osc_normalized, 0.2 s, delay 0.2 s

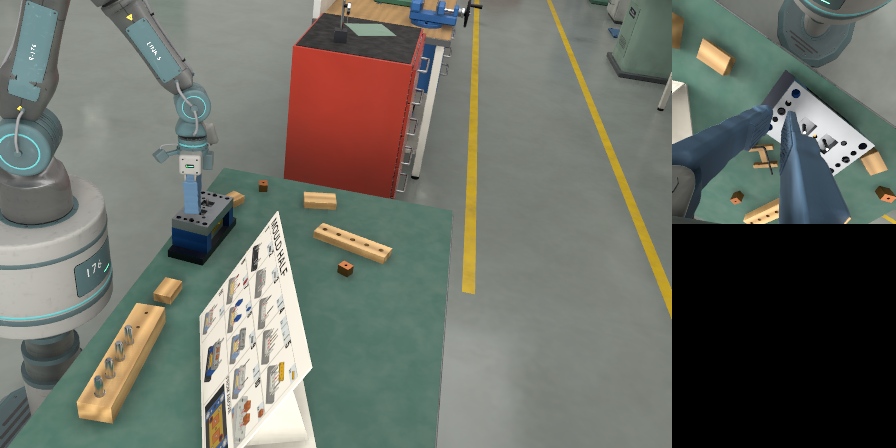R 368 98 127, 4 -10 -99, -31 95 -11, 16. Base. Camera 906 -1093 924, -14 83 -53, 97 23 11

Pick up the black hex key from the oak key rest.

[0.273, 0.127, -0.096, 0.086, 0.049, 0.200, -0.26, 0.000, 0.000, 0.000]
